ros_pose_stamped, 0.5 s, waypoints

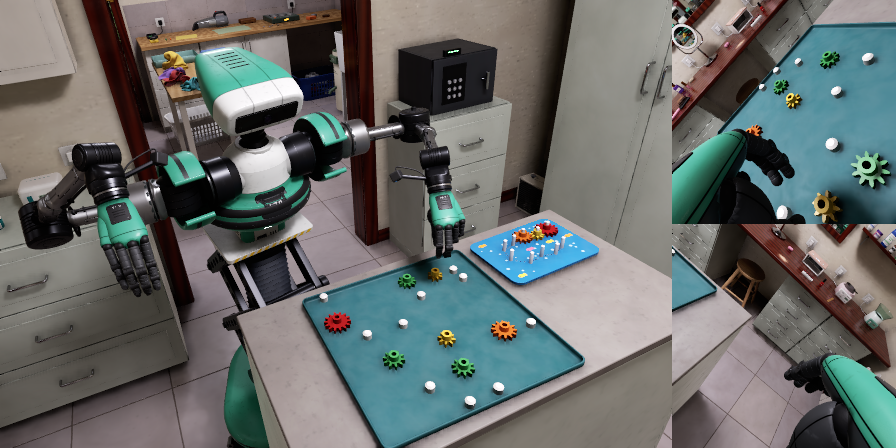R 359 -381 1148, 0 -1 -100, 100 -8 0, 96, tips 15 -12 123, 21 106 124, 4 106 125, -13 107 122, -28 104 102. L 477 264 968, 1 1 -100, -88 47 -1, 36, tips 14 -22 124, 24 -72 125, 6 -73 125, -10 -40 66, -21 -39 59. Base. Camera 1177 -467 1665, -72 45 -52, 57 82 -7
right_pose: {position: {x: 0.3593, y: -0.3807, z: 1.1482}, orientation: {x: 0.736, y: 0.677, z: -0.004, w: 0.001}}
right_gripper: {position: 0.0960}
right_thumb: {thumb_x: 0.0149, thumb_y: -0.0120, thumb_z: 0.1231}
right_index: {index_x: 0.0211, index_y: 0.1057, index_z: 0.1242}
right_middle: {middle_x: 0.0039, middle_y: 0.1063, middle_z: 0.1253}
right_ring: {ring_x: -0.0125, ring_y: 0.1067, ring_z: 0.1216}
right_little: {little_x: -0.0281, little_y: 0.1044, little_z: 0.1022}
left_pose: {position: {x: 0.4773, y: 0.2645, z: 0.9681}, orientation: {x: -0.513, y: 0.859, z: 0.001, w: 0.008}}
left_gripper: {position: 0.0358}
left_thumb: {thumb_x: 0.0144, thumb_y: -0.0216, thumb_z: 0.1244}
left_index: {index_x: 0.0240, index_y: -0.0721, index_z: 0.1252}
left_middle: {middle_x: 0.0063, middle_y: -0.0727, middle_z: 0.1250}
left_ring: {ring_x: -0.0102, ring_y: -0.0403, ring_z: 0.0658}
left_little: {little_x: -0.0210, little_y: -0.0392, little_z: 0.0593}
base: {forward: 0.0000, left: 0.0000, turn_left: 0.000}

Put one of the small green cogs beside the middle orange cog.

right_pose: {position: {x: 0.3592, y: -0.3807, z: 1.1481}, orientation: {x: 0.736, y: 0.677, z: -0.003, w: 0.001}}
left_pose: {position: {x: 0.4497, y: 0.1862, z: 0.9324}, orientation: {x: -0.454, y: 0.891, z: -0.003, w: 0.004}}
left_thumb: {thumb_x: 0.0146, thumb_y: -0.0211, thumb_z: 0.1236}
left_index: {index_x: 0.0240, index_y: -0.0722, index_z: 0.1252}
left_middle: {middle_x: 0.0063, middle_y: -0.0728, middle_z: 0.1249}
left_ring: {ring_x: -0.0103, ring_y: -0.0404, ring_z: 0.0650}
left_little: {little_x: -0.0214, little_y: -0.0384, little_z: 0.0588}
base: {forward: 0.0000, left: -0.0001, turn_left: 0.000}
